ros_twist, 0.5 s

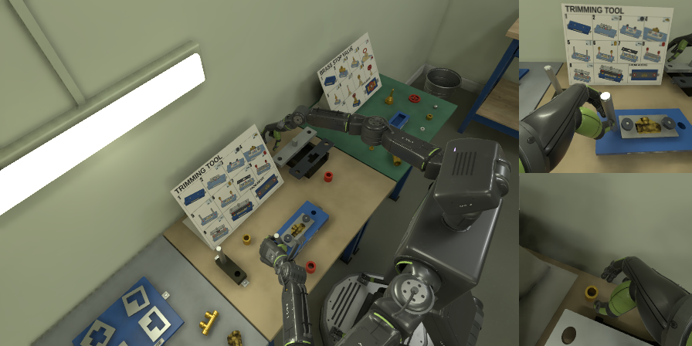R 747 -199 69, 4 37 -93, 99 -13 -1, 46, tips 15 16 124, 24 77 125, 6 77 125, -10 40 66, -21 39 60. L 441 191 102, 10 -61 -79, -99 -14 -2, 11, tips 17 -33 124, 24 -61 125, 7 -56 124, -10 -43 56, -22 -42 51. Base. Camera 167 585 1143, 39 -47 -79, -81 -58 -6

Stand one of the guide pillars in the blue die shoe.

right_twist: {linear: {x: -0.001, y: 0.000, z: 0.001}, angular: {x: 0.00, y: 0.00, z: 0.00}}
right_gripper: {position: 0.046}
right_thumb: {thumb_x: 0.000, thumb_y: 0.000, thumb_z: 0.000}
right_index: {index_x: 0.000, index_y: 0.000, index_z: 0.000}
right_middle: {middle_x: 0.000, middle_y: 0.000, middle_z: 0.000}
right_ring: {ring_x: 0.000, ring_y: 0.000, ring_z: 0.000}
right_little: {little_x: 0.000, little_y: 0.000, little_z: 0.000}
left_twist: {linear: {x: -0.002, y: 0.001, z: 0.006}, angular: {x: 0.11, y: -0.04, z: 0.00}}
left_gripper: {position: 0.000}
left_thumb: {thumb_x: 0.000, thumb_y: 0.000, thumb_z: 0.000}
left_index: {index_x: 0.000, index_y: 0.000, index_z: 0.000}
left_middle: {middle_x: 0.000, middle_y: 0.000, middle_z: 0.000}
left_ring: {ring_x: 0.000, ring_y: 0.000, ring_z: 0.000}
left_little: {little_x: 0.000, little_y: 0.000, little_z: 0.000}
cmd_vel: {linear: {x: 0.000, y: 0.000}, angular: {z: 0.000}}
